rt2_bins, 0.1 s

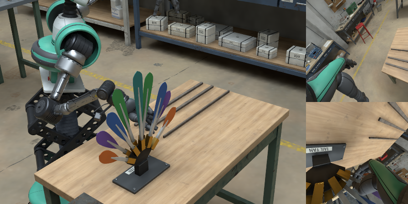R 233 -680 152, 40 -89 -23, 63 45 -64, 7, tips 15 34 124, 23 56 125, 7 56 125, -9 41 58, -21 38 54. L 528 17 351, 0 0 -100, -100 0 0, 96, tips 15 12 123, 21 -106 124, 4 -106 125, -13 -107 122, -28 -104 102. Base. Camera -138 -2014 1015, 24 85 -48, 95 -29 -4

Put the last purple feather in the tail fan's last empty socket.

0 127 127 127 128 128 128 255 128 128 128 128 128 128 128 128 128 128 128 128 128 128 128 128 128 128 128 128 128 0 128 128 128 128 128 128 128 128 128 128 128 128 128 128 128 128 128 128
